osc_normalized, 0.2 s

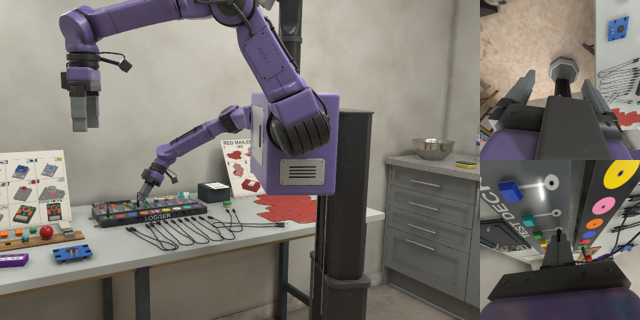R 524 -590 71, 49 28 -83, -49 87 0, 5. L 535 152 429, 0 0 -100, 0 -100 0, 94. Base. Camera 283 1118 503, -10 -98 -16, -100 9 1

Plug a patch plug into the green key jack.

[-0.002, 0.003, -0.057, 0.000, 0.000, 0.000, 1.00, 0.000, 0.000, 0.000, 0.000, 0.000, 0.000, -1.00, 0.000, 0.000, 0.000]
